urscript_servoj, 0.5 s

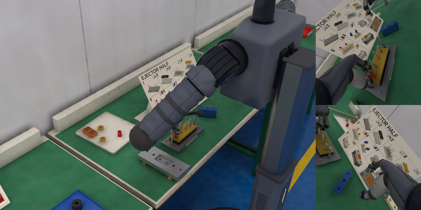R joints 72 71 -121 118 12 -26 66, 401 -262 141, 0 0 -100, 86 51 0, 70, tips 15 4 124, 24 89 125, 6 89 125, -10 41 66, -21 39 60. L joints 30 42 -85 112 8 -44 48, 348 54 69, -1 -5 -100, -73 68 -2, 12, tips 15 -31 124, 25 -57 126, 6 -58 125, -10 -43 56, -22 -42 51. Torso joints 880. Base. Camera -441 1094 1115, 54 -62 -57, -76 -66 0
servoj([1.2541, 1.2316, -2.1121, 2.0635, 0.2154, -0.4607, 1.1529]) # right
rq_move(68) # right
set_thumb([0.015, 0.004, 0.124]) # right
set_index([0.024, 0.089, 0.125]) # right
set_middle([0.006, 0.089, 0.125]) # right
set_ring([-0.010, 0.041, 0.066]) # right
set_little([-0.021, 0.039, 0.060]) # right
servoj([0.5149, 0.7256, -1.4806, 1.9490, 0.1325, -0.7664, 0.8349]) # left
rq_move(224) # left
set_thumb([0.015, -0.031, 0.124]) # left
set_index([0.025, -0.057, 0.126]) # left
set_middle([0.006, -0.058, 0.125]) # left
set_ring([-0.010, -0.043, 0.056]) # left
set_little([-0.022, -0.042, 0.051]) # left
set_torso([0.880])
set_base([0.000, 0.000, 0.0000])

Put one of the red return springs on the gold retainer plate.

set_middle([0.006, 0.090, 0.126]) # right
set_ring([-0.010, 0.041, 0.065]) # right
servoj([0.5149, 0.7255, -1.4805, 1.9493, 0.1328, -0.7677, 0.8351]) # left
rq_move(174) # left
set_thumb([0.015, -0.021, 0.124]) # left
set_index([0.025, -0.071, 0.125]) # left
set_middle([0.006, -0.070, 0.125]) # left
set_ring([-0.010, -0.041, 0.059]) # left
set_little([-0.022, -0.040, 0.055]) # left
set_base([0.000, 0.000, 0.0004])
